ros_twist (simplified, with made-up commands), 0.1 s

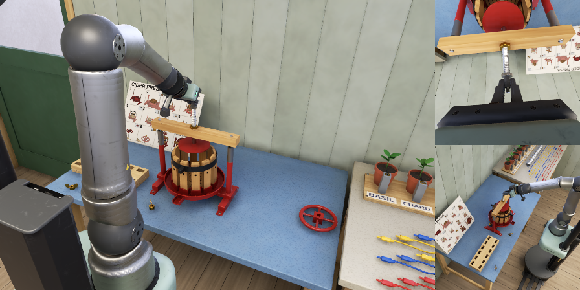R 563 83 395, 77 0 -64, -1 100 0, 12. Base. Camera -347 -399 832, 79 34 -51, 40 -92 2

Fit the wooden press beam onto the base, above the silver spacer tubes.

twist: {linear: {x: -0.002, y: 0.000, z: -0.041}, angular: {x: 0.00, y: 0.00, z: 0.00}}
gripper: {position: 0.000}
cmd_vel: {linear: {x: 0.000, y: 0.000}, angular: {z: 0.00}}
